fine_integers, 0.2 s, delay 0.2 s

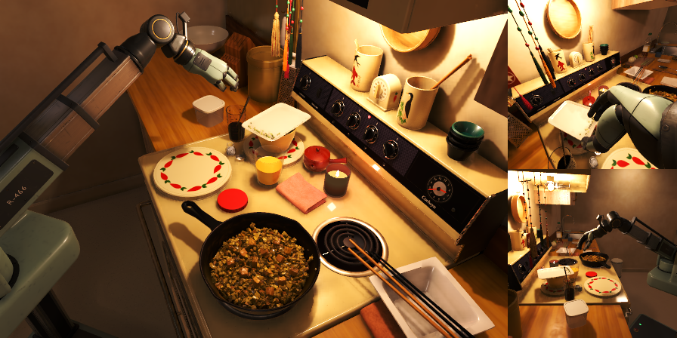R 375 649 1186, 8 60 -80, 97 -23 -8, 39, tips 15 19 124, 23 72 125, 6 74 125, -10 40 66. Camera 782 -243 1676, -26 72 -64, 94 34 0
37516,64921,118637,-20778,-15913,-6163,3883,1521,1940,12425,2348,7249,12511,629,7396,12491,-1006,4026,6555

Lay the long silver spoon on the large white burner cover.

36345,63776,116292,-19548,-12986,-8374,3917,1525,1941,12416,2347,7398,12505,642,7391,12484,-1011,4000,6600
